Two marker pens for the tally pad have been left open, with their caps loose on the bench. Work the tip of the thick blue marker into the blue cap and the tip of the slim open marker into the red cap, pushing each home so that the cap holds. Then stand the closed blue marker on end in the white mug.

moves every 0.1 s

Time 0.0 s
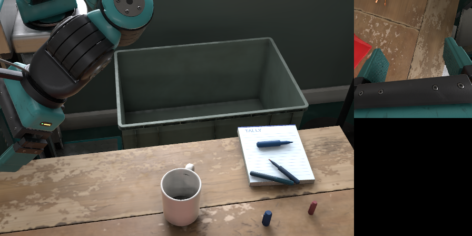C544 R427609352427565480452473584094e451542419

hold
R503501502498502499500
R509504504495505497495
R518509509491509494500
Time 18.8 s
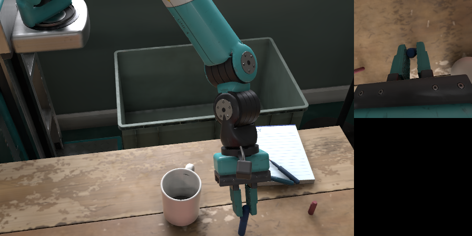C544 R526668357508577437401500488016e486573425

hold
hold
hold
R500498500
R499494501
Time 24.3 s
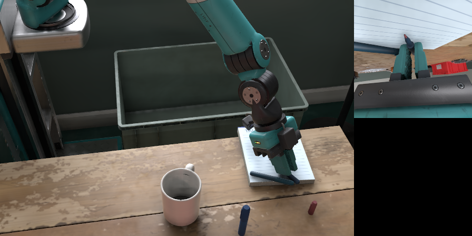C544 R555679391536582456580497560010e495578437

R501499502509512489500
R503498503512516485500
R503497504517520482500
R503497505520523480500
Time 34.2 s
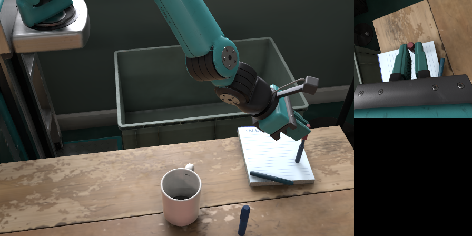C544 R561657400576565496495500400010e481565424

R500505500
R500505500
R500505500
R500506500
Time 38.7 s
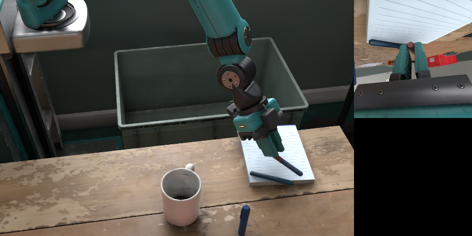C544 R549675399544577454574498568010e494569442

R499510500498498502500
R500506500
hold
hold
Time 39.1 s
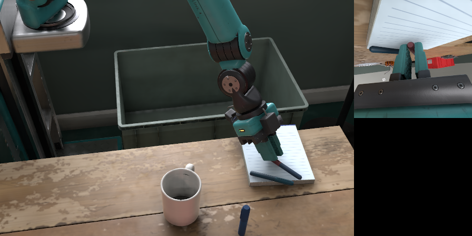C544 R549678399544577454572500569010e495571442

hold
R499501500
R499503500
R500504500
R500504500
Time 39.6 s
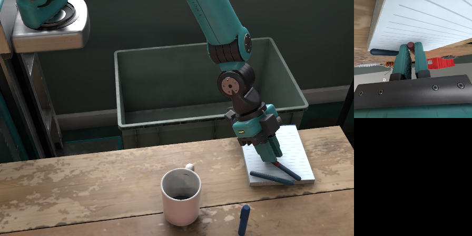C544 R549679399544577454573500569010e495572441

R500504500
R500500500
hold
hold
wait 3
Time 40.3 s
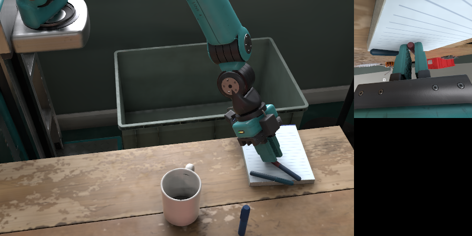C544 R549679399544577454573500569010e495572441

R500500500500500500513
hold
hold
hold
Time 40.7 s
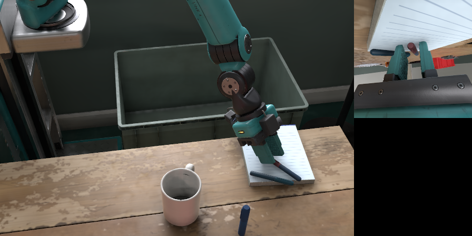C544 R549679399544577454573500569023e495572441

R500497500
R500493500
R497487496500500501503
R494482489501500501500
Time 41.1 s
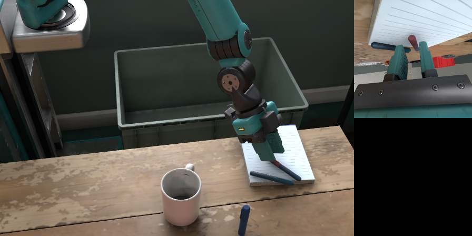C544 R548675398543578454573501569023e494570441

R489476478501500501508
R484474469502500502500
R479473461503500502512
R477473456503500503500
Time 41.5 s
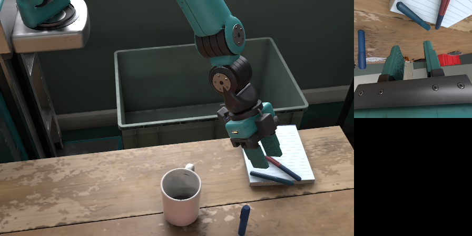C544 R542666387541580456573500569035e486561434

R475473453503500503505
R475474453503500503500
R476475454503500503500
R480478460503500502500
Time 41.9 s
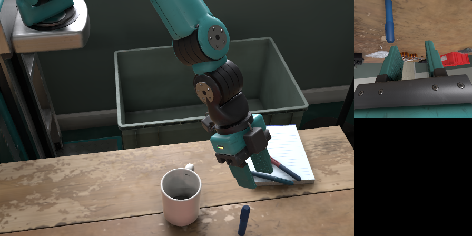C544 R531654365537584460572501569040e474556423

R484483470502501502500
R488488479
R494494489501500501503
R497497494
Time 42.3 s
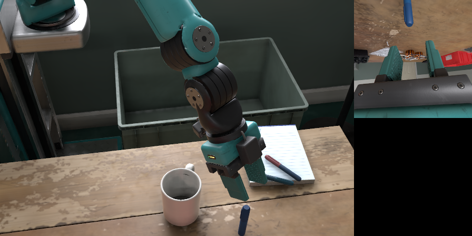C544 R526649357536585462573500569043e469555419

R500499499500500500500
hold
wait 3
R501505499500500500494
R502511498500500500489
